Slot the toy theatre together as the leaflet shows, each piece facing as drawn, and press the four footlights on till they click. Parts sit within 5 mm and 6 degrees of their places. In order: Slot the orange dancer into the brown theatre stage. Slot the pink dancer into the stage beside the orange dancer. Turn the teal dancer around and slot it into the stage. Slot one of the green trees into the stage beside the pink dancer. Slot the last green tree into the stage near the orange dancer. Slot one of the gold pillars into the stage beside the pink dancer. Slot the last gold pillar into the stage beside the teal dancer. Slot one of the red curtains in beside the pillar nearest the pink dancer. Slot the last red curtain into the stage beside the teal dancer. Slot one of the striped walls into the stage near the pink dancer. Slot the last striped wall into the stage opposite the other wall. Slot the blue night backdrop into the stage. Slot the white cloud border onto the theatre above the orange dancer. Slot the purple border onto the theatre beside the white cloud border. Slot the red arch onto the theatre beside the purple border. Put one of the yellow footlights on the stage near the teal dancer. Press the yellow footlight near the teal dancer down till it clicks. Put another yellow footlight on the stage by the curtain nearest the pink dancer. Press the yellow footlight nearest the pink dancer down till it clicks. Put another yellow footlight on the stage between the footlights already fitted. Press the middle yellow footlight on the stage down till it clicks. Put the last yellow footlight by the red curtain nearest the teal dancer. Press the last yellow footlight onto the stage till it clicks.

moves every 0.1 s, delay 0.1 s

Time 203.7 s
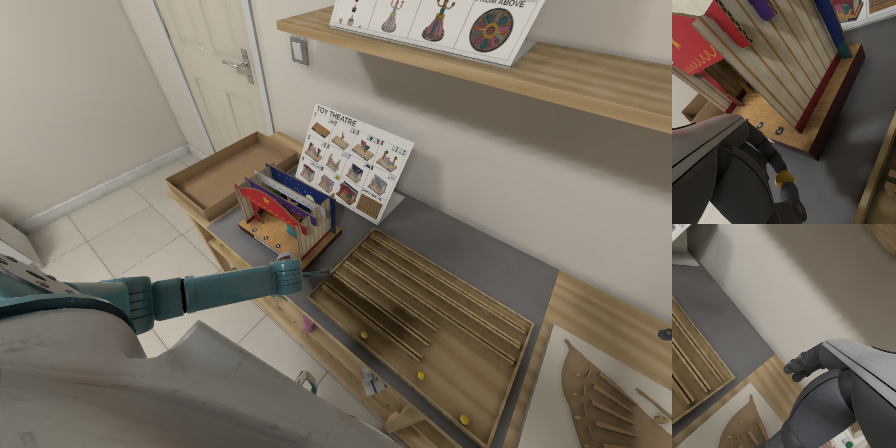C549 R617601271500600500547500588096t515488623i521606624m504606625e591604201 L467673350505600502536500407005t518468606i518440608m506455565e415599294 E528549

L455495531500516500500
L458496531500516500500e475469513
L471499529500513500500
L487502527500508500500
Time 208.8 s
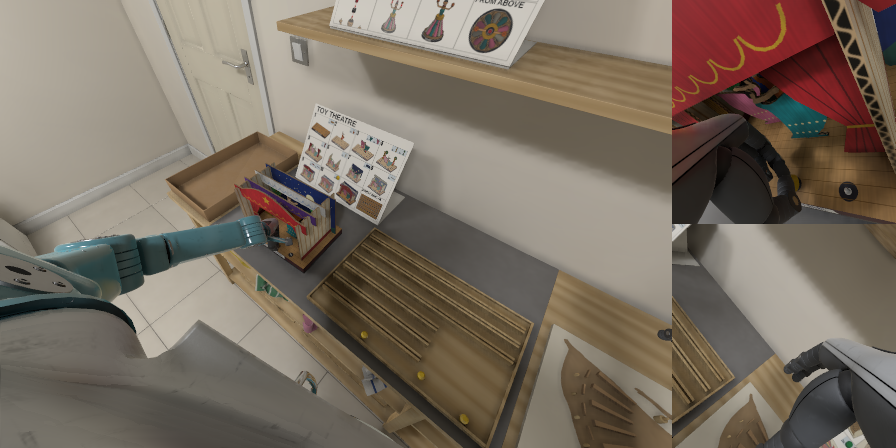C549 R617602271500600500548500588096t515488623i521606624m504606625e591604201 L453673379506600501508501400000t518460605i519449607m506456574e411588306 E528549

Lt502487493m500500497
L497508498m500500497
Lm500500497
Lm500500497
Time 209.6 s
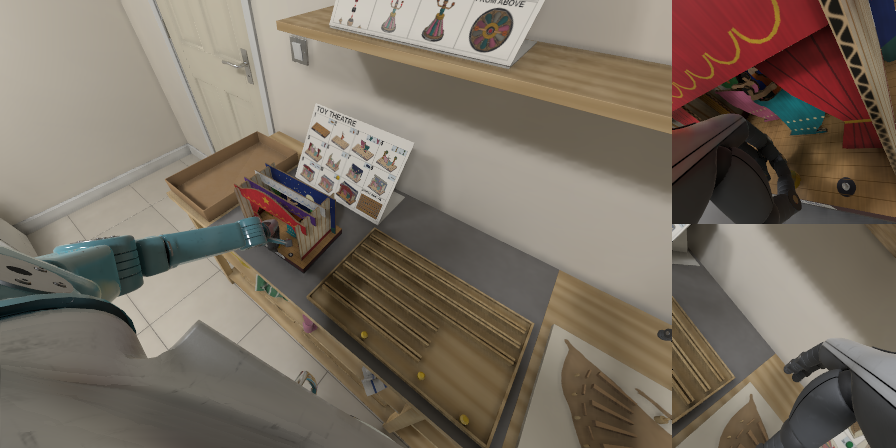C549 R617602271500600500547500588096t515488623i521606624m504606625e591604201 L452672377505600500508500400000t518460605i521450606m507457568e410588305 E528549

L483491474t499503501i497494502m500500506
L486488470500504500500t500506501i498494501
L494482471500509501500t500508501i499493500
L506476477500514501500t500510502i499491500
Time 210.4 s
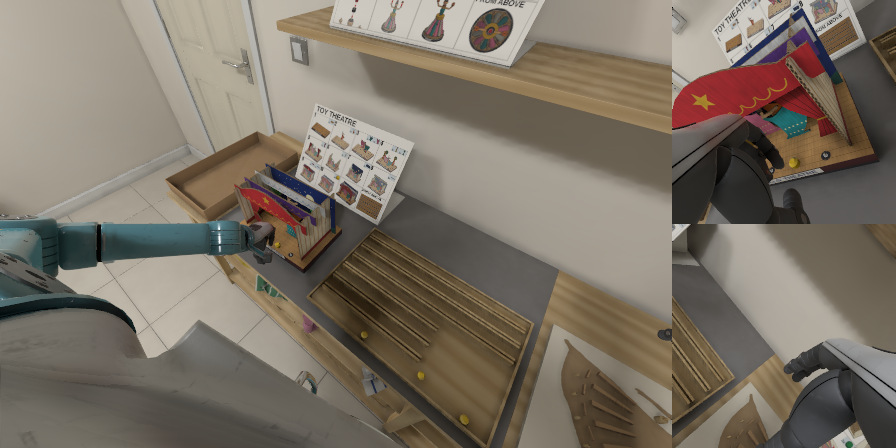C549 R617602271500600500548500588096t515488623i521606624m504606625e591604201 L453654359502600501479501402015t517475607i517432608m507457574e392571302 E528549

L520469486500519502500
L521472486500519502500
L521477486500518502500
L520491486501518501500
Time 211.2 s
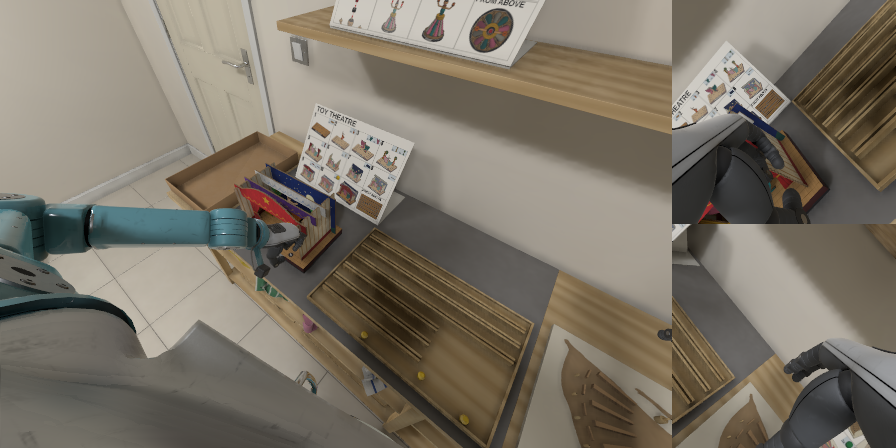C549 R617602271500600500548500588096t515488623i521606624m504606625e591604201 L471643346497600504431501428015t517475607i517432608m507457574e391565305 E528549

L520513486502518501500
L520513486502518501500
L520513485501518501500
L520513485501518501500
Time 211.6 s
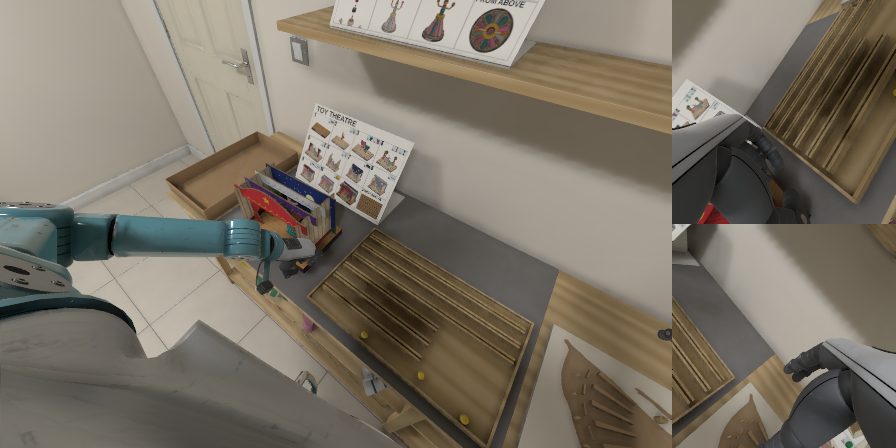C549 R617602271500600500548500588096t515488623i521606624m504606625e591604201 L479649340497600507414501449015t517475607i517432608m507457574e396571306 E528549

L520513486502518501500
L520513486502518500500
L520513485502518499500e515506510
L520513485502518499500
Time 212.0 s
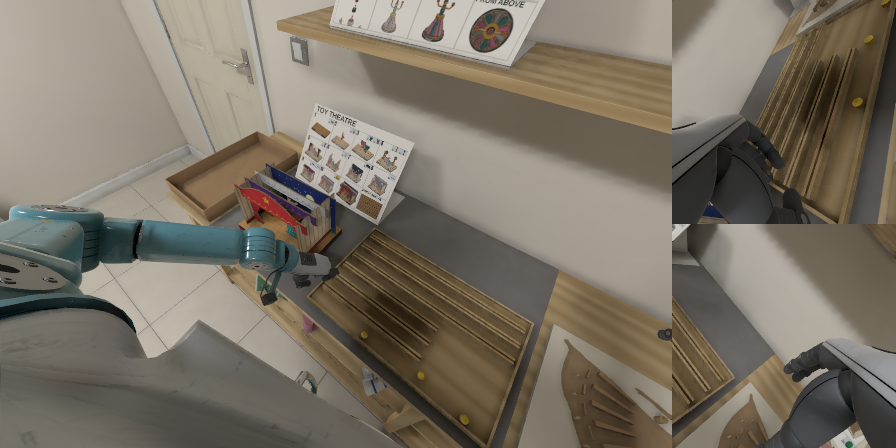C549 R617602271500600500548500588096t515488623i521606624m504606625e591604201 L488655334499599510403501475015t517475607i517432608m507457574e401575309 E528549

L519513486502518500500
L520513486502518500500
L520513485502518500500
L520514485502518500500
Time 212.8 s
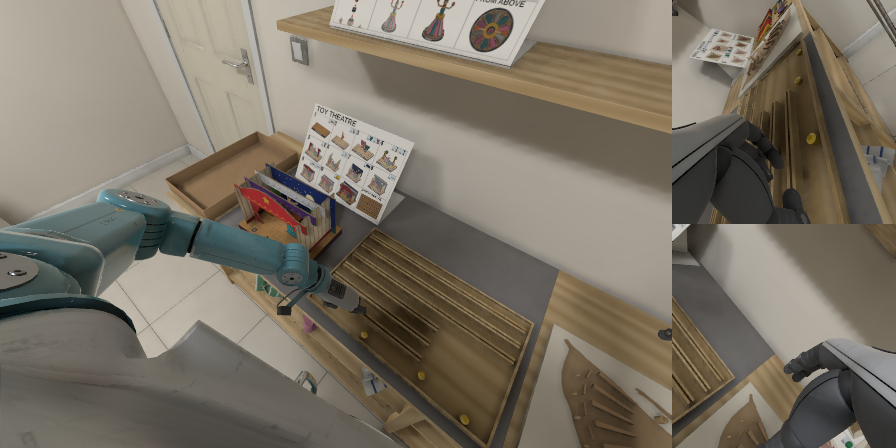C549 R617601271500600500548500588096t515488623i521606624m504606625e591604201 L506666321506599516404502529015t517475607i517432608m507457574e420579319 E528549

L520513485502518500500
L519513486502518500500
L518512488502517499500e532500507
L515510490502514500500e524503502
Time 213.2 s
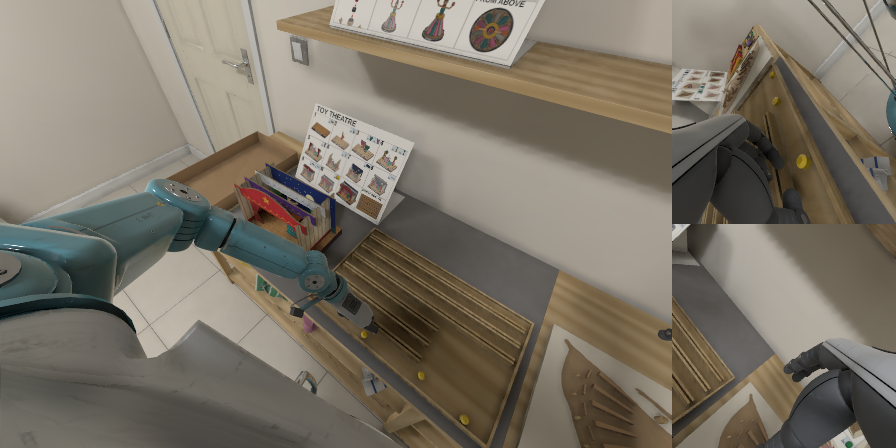C549 R617601271500600500548500588096t515488623i521606624m504606625e591604201 L514672315511598516416501553015t517475607i517432608m507457574e434579324 E528549

L511507492501510500500e515505498
L505503495500506500500
hold
hold
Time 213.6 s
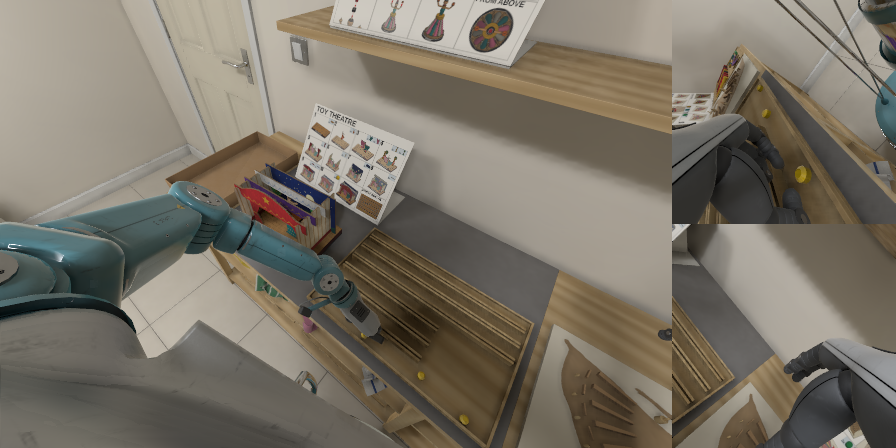C549 R617602271500600500548500588096t515488623i521606624m504606625e591604201 L518675313513598516423500564015t517475607i517432608m507457574e441580324 E528549

hold
L502504496
L504509492
L503513494
L501514499
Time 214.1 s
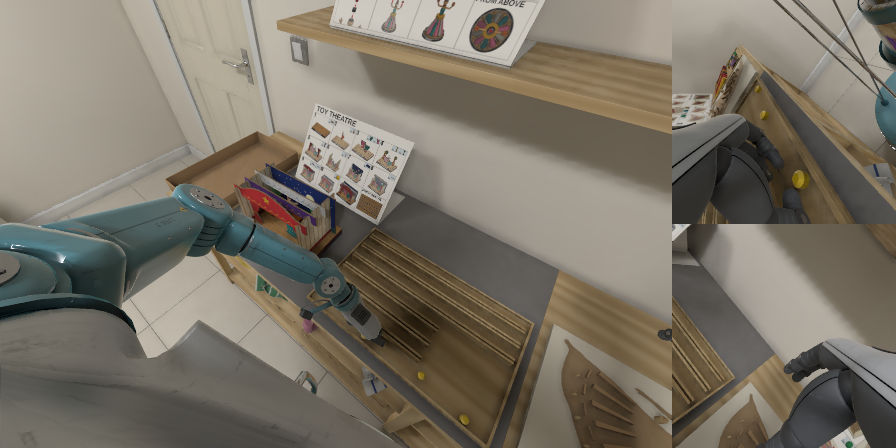C549 R617602271500600500548500588096t515488623i521606624m504606625e591604201 L519676311513598516423500564015t517475607i517432608m507457574e443582323 E528549

L500512499
L500509500
L500505500
hold
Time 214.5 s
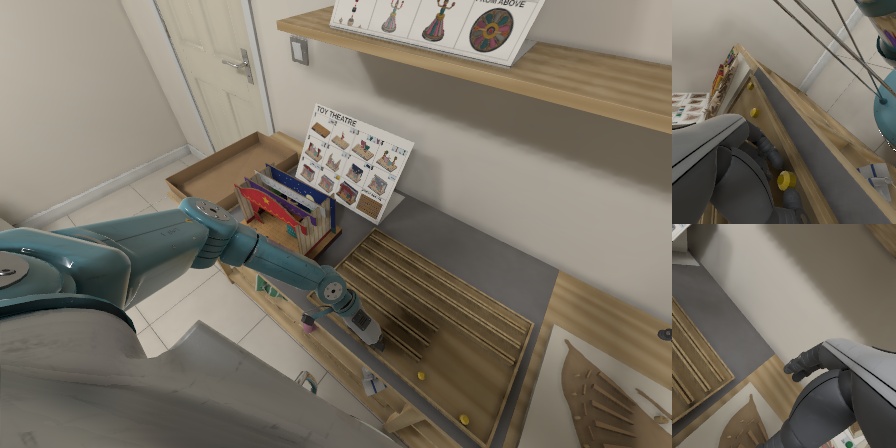C549 R617602271500600500547500588096t515488623i521606624m504606625e591604201 L520681310514598516423500564015t517475607i518432607m507457574e444586320 E528549

Lt500495500i500504501
hold
Li500504501
Lt500497500i500504501
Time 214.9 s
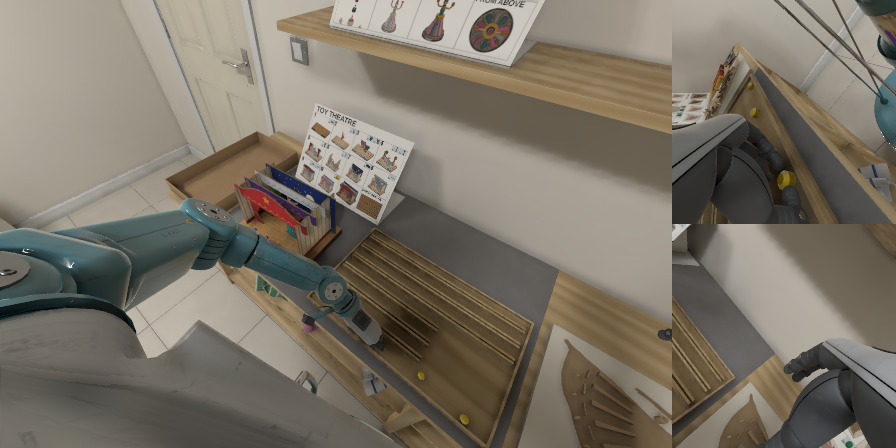C549 R617602271500600500547500588096t515488623i521606624m504606625e591604201 L520681310514598516423500564010t517471606i518435607m507457574e444586320 E528549

L498503501i500504501
Lt500498500i500504501
Lt500498500i500504501
Lt500501500i500500501
Lt500499499i500501500m500500499
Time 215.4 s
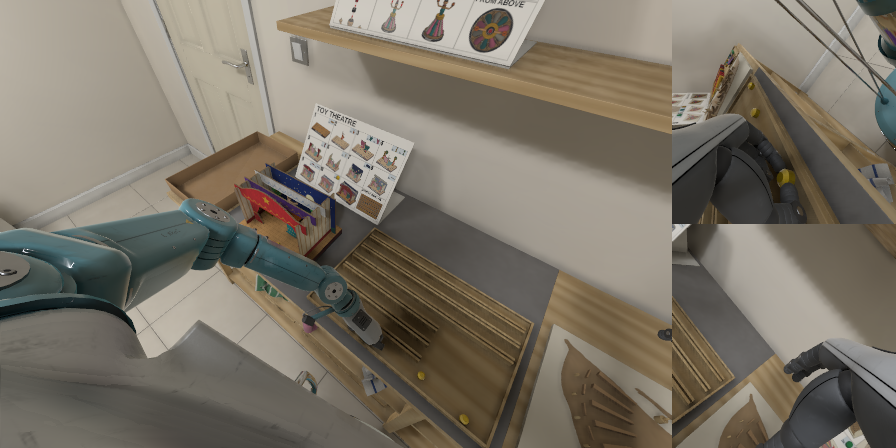C549 R617602271500600500547500588096t515488623i521606624m504606625e591604201 L520681310514598516423500564005t517469607i518439607m507457574e444586320 E528549

Lt501498498i501502499m500500497
L498501501i501503499
L498497500t501498499m500500497
L499494500t500498500m500500497
L500491501t500499500m500500497
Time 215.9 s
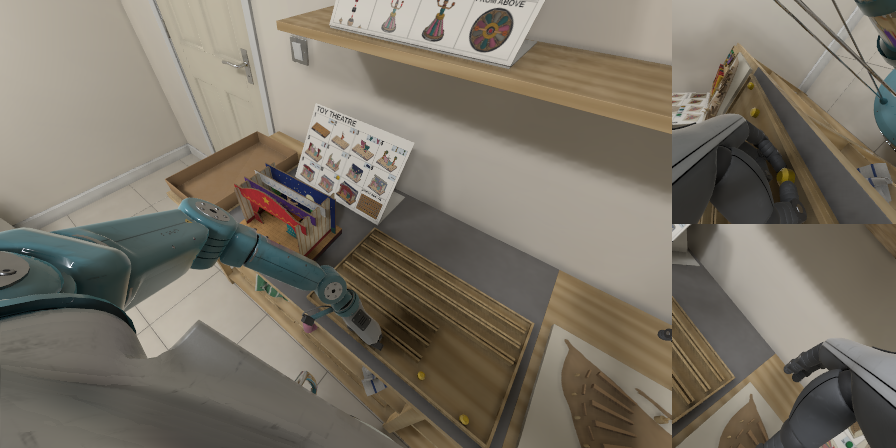C549 R617602271500600500547500588096t515488623i521606624m504606625e591604201 L519681310513598516423500564004t518467605i519440607m507457571e443585320 E528549

L500489500i500502500m500500497
L500486500e499487509
L500487500
hold
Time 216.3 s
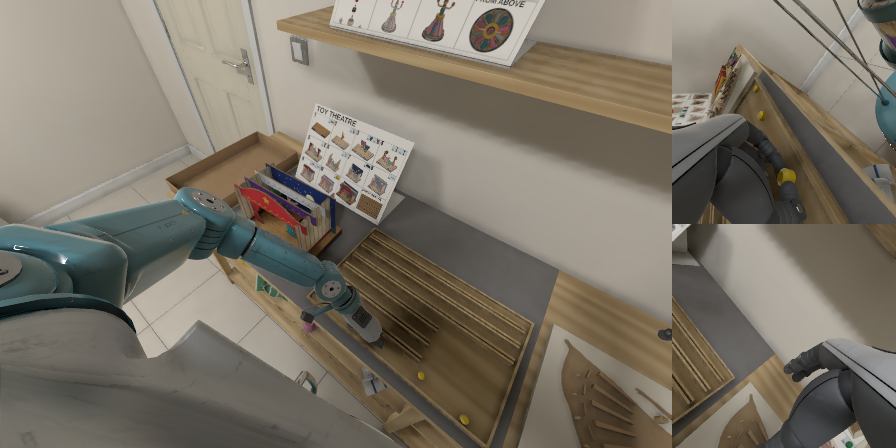C549 R617602271500600500547500588096t515488623i521606624m504606625e591604201 L519676310513598516423500564004t518467606i518439608m507457568e443581323 E528549

hold
hold
hold
L500499500
R500499500e503503503 Le499500503
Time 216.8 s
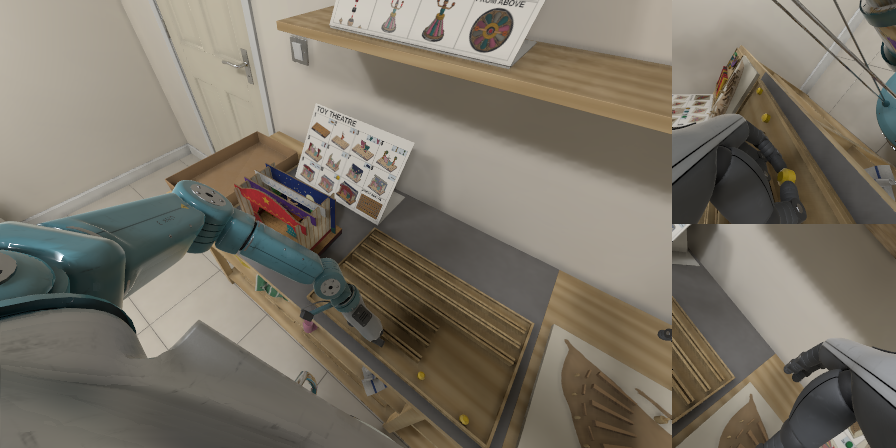C549 R617602271500600500547500588096t515488623i521606624m504606625e591604201 L519675310513598516423500564004t518467606i518439608m507457567e443580324 E528549

Re505505505 Le499501505
Re507507506 Lt499500500i500503498m500500501e498502506
Re508508507 Le497504506
Re509509510 L501499500e495506507
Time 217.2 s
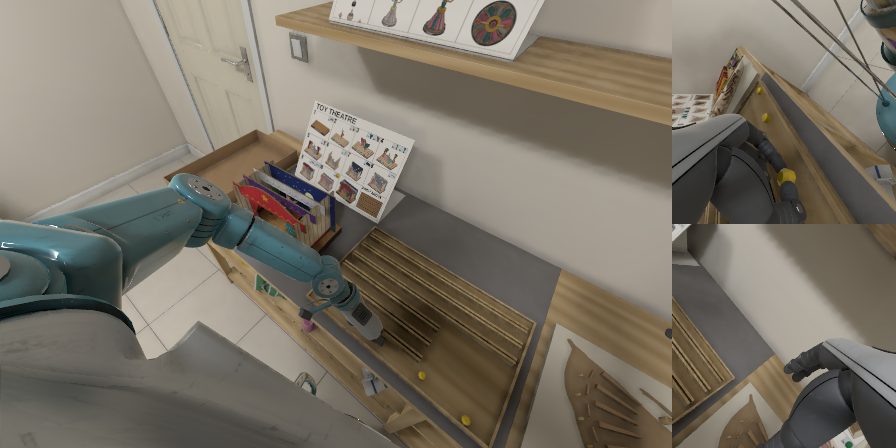C549 R617598270500600500548500588096t515488623i521606624m504606625e592602202 L519671310513598516423500564004t518468606i518440607m507457568e442577325 E528549

R500499500e511510511 Le494507507
Re512510513 Le493509507
Re517508509 Le492510507
Re525503500 Le492511507
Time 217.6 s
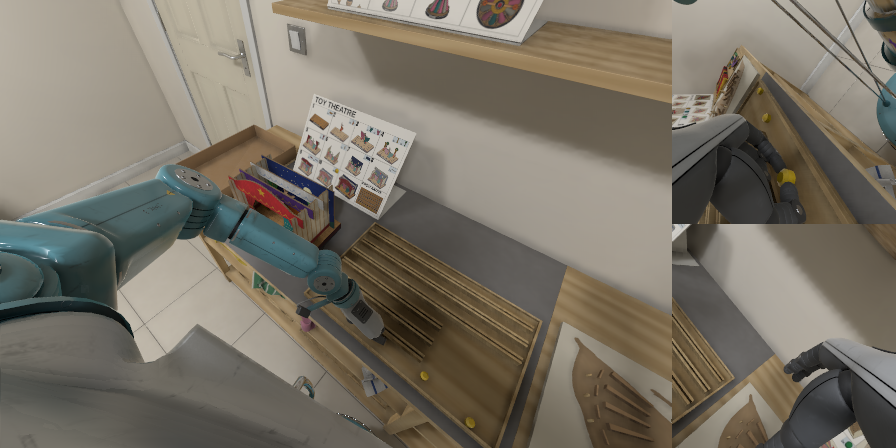C549 R616591268500600500548500588096t515488623i521606624m504606625e596599205 L518664308513598516423500564004t517468606i518440607m507457568e439573326 E528549

Re530498494 Le492512507
Re530496493 Le492513506
Re527495494 Le492513506
Re524495496 Le493513506
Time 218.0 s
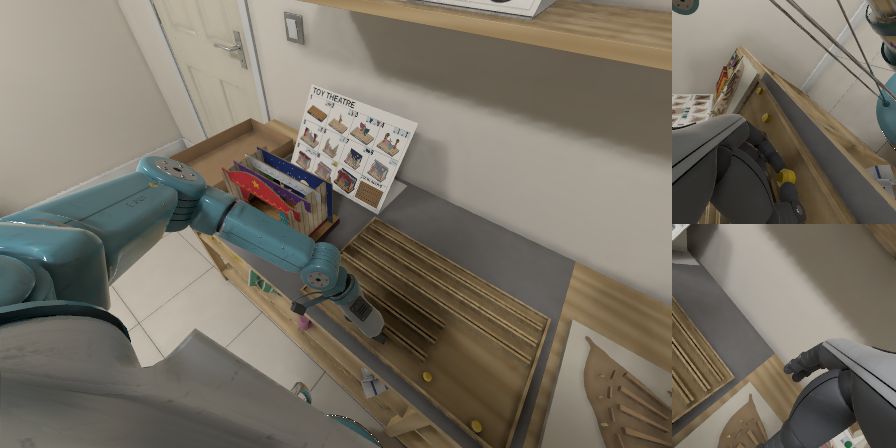C549 R615582266500600500548500588096t515488623i521606624m504606625e606590201 L517655306513598516423500564004t517468606i518440607m507457568e434569327 E528549

Re522496497 Le493513506
Re520497499 Le494513506
R500500500e518498501 L500500500e495513506
Re516499502 Le495513506
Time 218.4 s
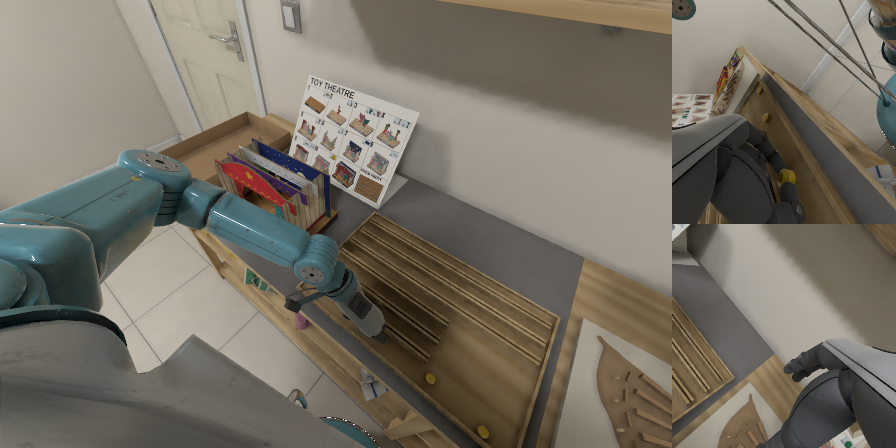C549 R613573264500600500548500588096t515488623i521606624m504606625e615579198 L516646303513598516423500564004t517468606i518440607m507457568e430566327 E528549

R500501500e514499502 Le496512506
Re511499501 Le497510505
Re508499501 L500501500e498507504
Re506499501 Le499506503
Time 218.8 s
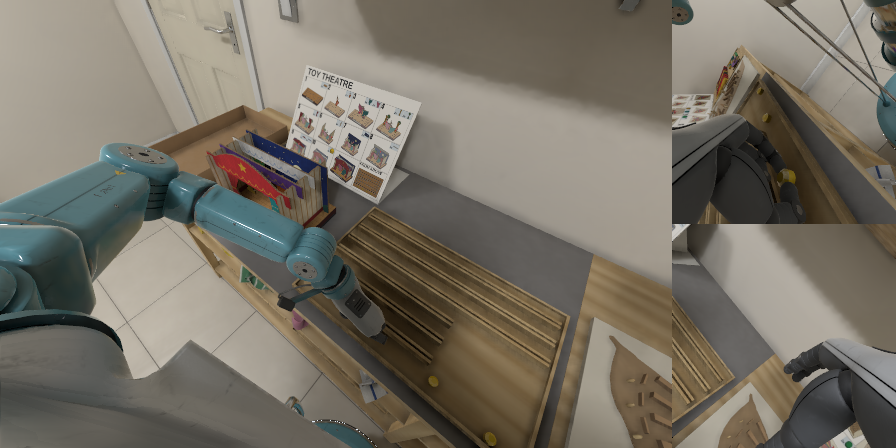C549 R612565261500600500548500588096t515488623i521606624m504606625e619571196 L514638301513598516423500564004t517468606i518440607m507457568e426564327 E528549

R500501500
hold
hold
hold
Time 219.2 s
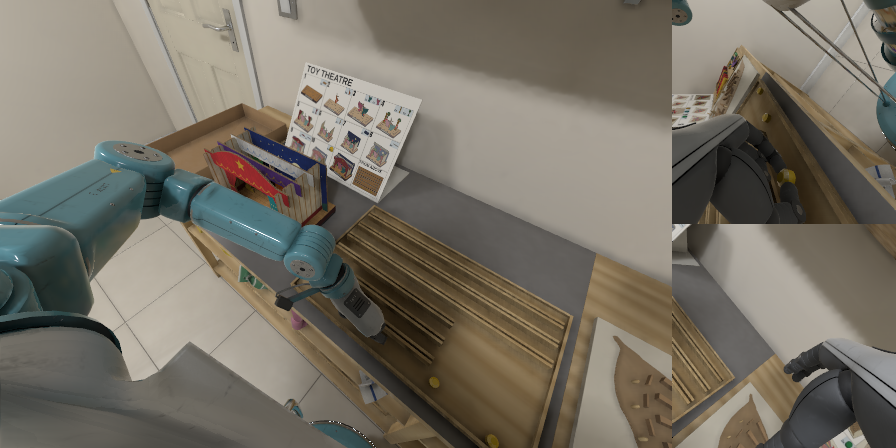C549 R611563260500600500548500588096t515488623i521606624m504606625e621569195 L514636300513598516423500564004t517468606i518440607m507457568e426564327 E528549

hold
hold
hold
L491500507500498500500
L480499515500495500500
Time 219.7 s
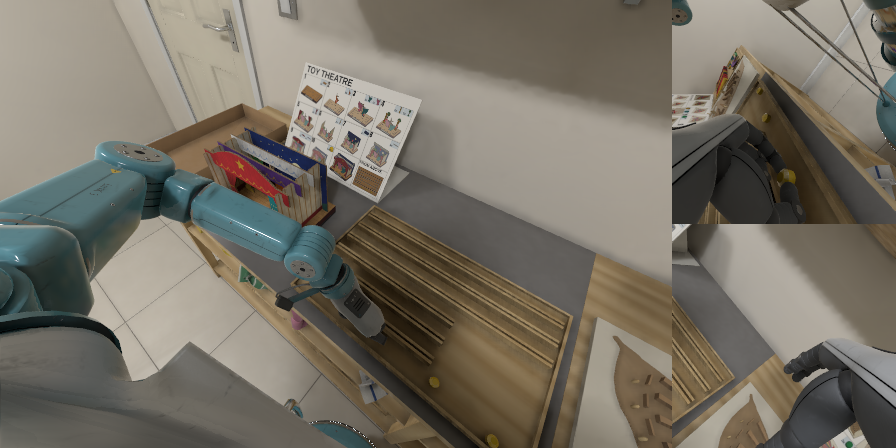C549 R612564260500600500548500588096t515488623i521606624m504606625e620569195 L513636300513598516423500564004t517468606i518440607m507457568e426564327 E528549

L469499523500493500500
L462499527500491500500
L460499530500490500500
L459499531500490500500
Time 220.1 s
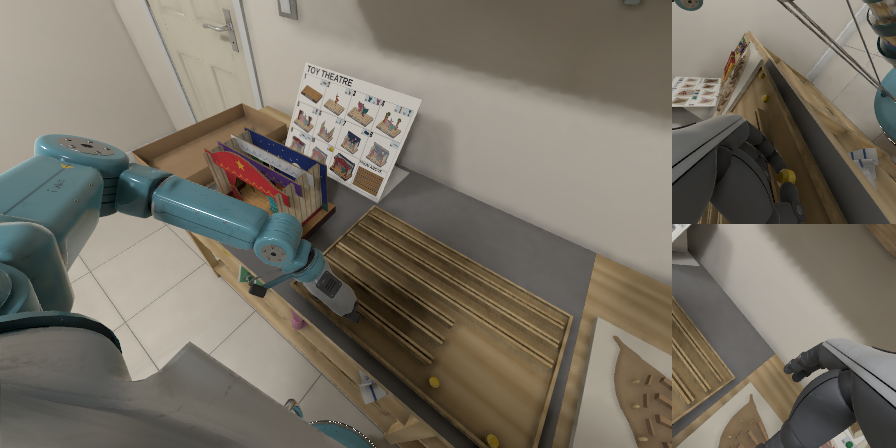C549 R612564260500600500548500588096t515488623i521606624m504606625e620569195 L499636311512598518416500554004t517468606i518440607m507457568e413559324 E528549

L458498531500491500500
L458498531500491500500
L459498531500490500500
L459499531500490500500
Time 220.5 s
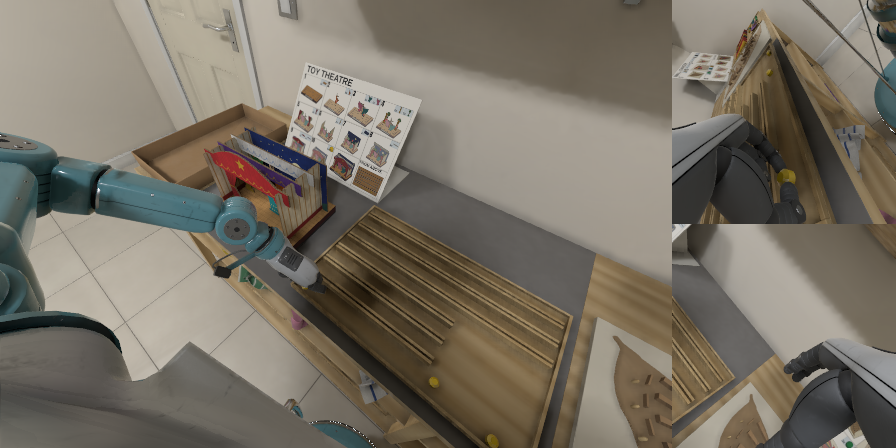C549 R612564260500600500548500588096t515488623i521606624m504606625e620569195 L481635325509598519409501542004t517468606i518440607m507457568e398552316 E528549

L459499531500490501500
L459499531500490501500
L458498531500491500500
L458498531500491500500
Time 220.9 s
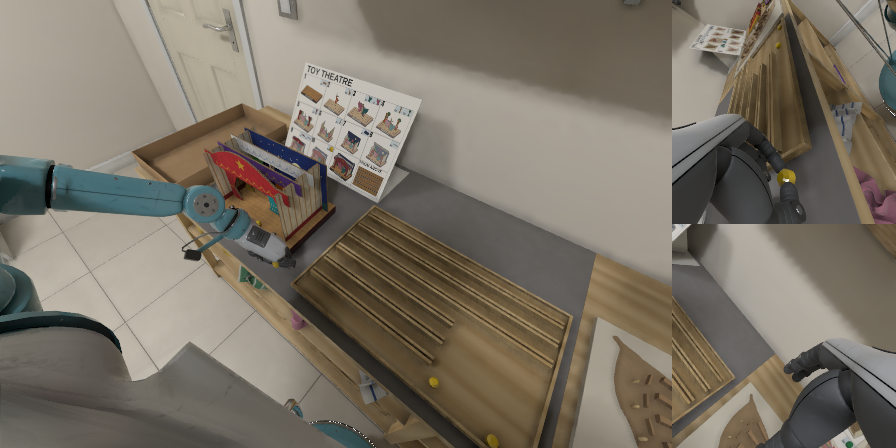C549 R611564260500600500548500588096t515488623i521606624m504606625e620569195 L463634338506598520404500528004t517468606i518440607m507457568e389547308 E528549

L459498531500490500500
L459499531500490500500
L459499531500490501500
L459498531500490501500
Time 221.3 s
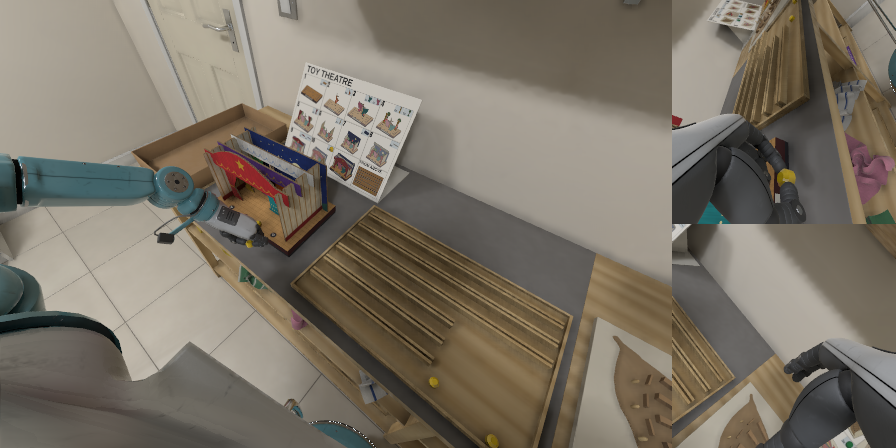C549 R612564260500600500548500588096t515488623i521606624m504606625e620569195 L445633352503598521401501513004t517468606i518440607m507457568e385545303 E528549

L459498531500490500500
L459498532500491500500
L459499531500491500500
L462499530501491500500
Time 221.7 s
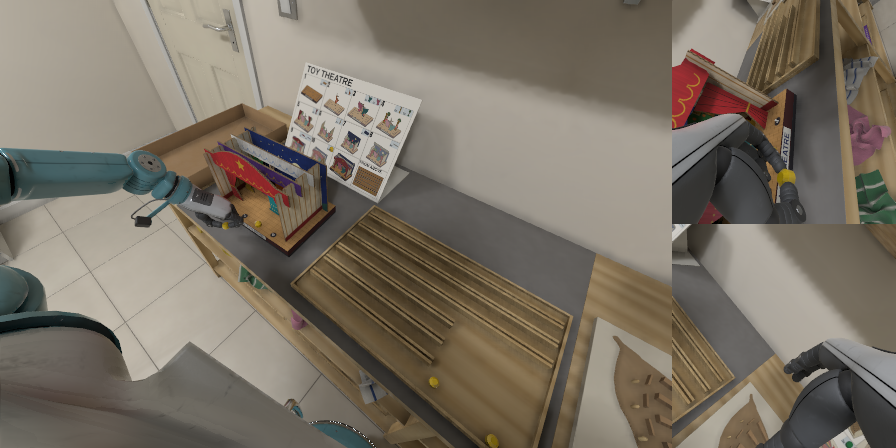C549 R612564260500600500548500588096t515488623i521606624m504606625e620569195 L427632365501598520400501499004t517468606i518440607m507457568e385545303 E528549

L475501528501493501500
L491504526500495501500e514508517
L504506522
L510505518
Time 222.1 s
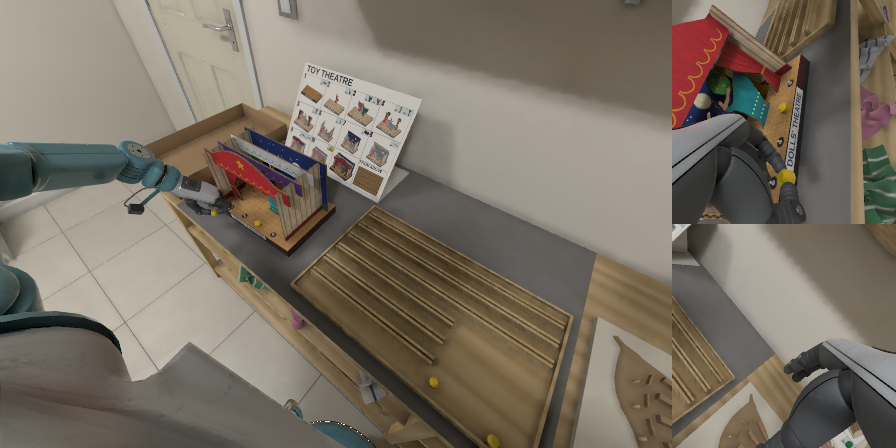C549 R611563260500600500548500588096t515488623i521606624m504606625e621569195 L418633377499598521401501490004t517468606i518440607m507457568e389547308 E528549

L507504509
L502501503
L500500501
hold
L501500501
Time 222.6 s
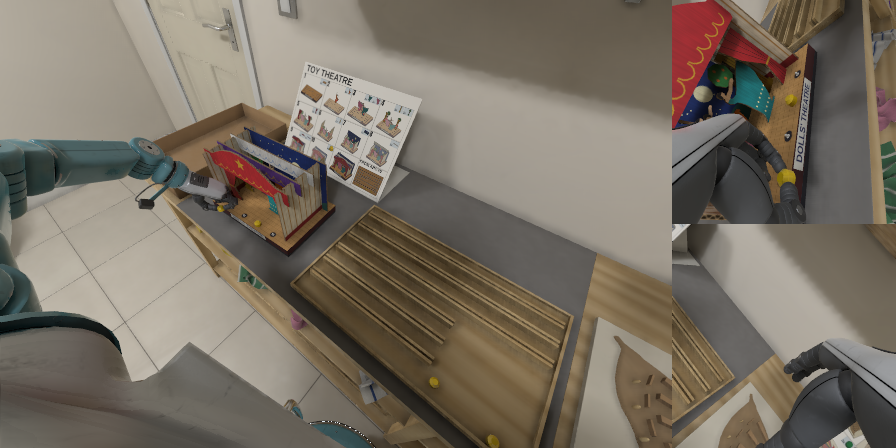C549 R611563260500600500548500588096t515488623i521606624m504606625e621569195 L421634381498598521401500490004t517468606i518440607m507457568e393550312 E528549

L503500504
L506501509
L508501511
L508501511
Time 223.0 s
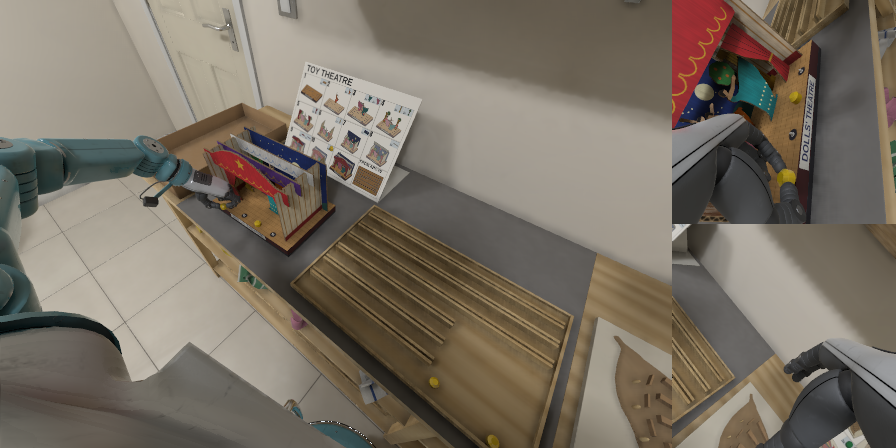C549 R611563260500600500548500588096t515488623i521606624m504606625e621569195 L423634383498598521401500490004t517468606i518440607m507457568e394550313 E528549

L506502508
L503504505e505508502
L501504502e502508500
L500505500
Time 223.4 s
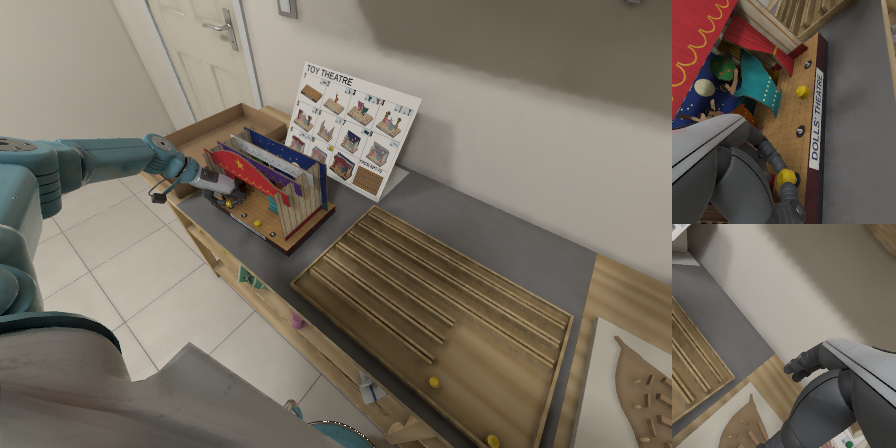C549 R611563260500600500548500588096t515488623i521606624m504606625e621569195 L425635386498598521401500490004t517468606i518440607m507457568e398553316 E528549

Li500501500
L500501500t500501500i500499500
Lt500502500i500498500
Lt500503501i500498500
